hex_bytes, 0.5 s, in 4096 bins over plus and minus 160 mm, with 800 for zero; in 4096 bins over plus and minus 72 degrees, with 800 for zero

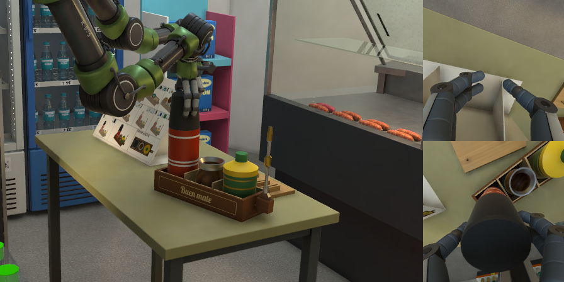R -56 419 1769, 0 100 0, 34 0 -94, 72, tips 0 -43 144, 12 45 146, -12 46 145. L -51 492 2224, 0 100 0, 70 0 -71, 29, tips 0 24 146, 12 -22 146, -12 -23 147. Base. Camera 666, 1 28 96, 100 -5 0

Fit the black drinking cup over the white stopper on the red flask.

8008008008008008005A28005A2898800A0D852800A1C855800800800800800800C3F800800800800800800800800800800800800
